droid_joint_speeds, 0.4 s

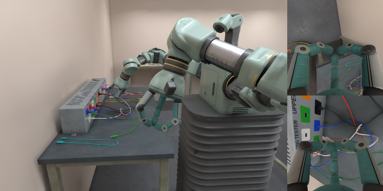R joints 108 42 -108 104 -138 94 58, 602 -268 138, 46 -20 -86, -80 32 -50, 0, tips 0 -8 132, 7 0 133, -6 0 133. L joints 132 73 -101 120 -129 124 21, 420 410 269, 36 13 -93, 87 32 38, 12, tips 0 14 132, 12 -7 132, -12 -7 133. Torso joints 276. Base. Camera 459 829 487, -4 -95 -30, -100 4 -2

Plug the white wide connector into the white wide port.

[-0.21, -0.10, 0.06, -0.53, 0.32, -0.57, -0.72, 0.86, 0.000, 0.000, 0.000, 0.000, 0.000, 0.000, 0.000, 0.000, 0.000, -0.01, 0.01, 0.00, 0.01, 0.00, -0.01, 0.01, 0.91, 0.000, 0.000, 0.000, 0.000, 0.000, 0.000, 0.000, 0.000, 0.000, 0.005, 0.000, 0.000, 0.000]
